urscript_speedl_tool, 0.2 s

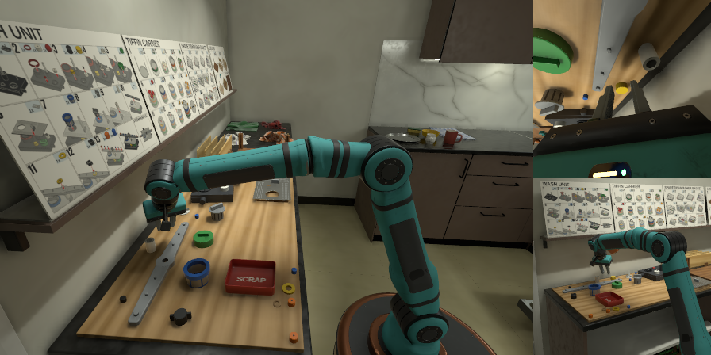R -310 497 717, -24 89 40, -85 0 -52, 30. Camera 579, 1 42 91, 100 -2 0

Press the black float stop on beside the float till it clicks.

speedl(in_tool([0.170, 0.148, -0.066, -0.07, 0.05, -0.18]), a=5)
rq_move(186)
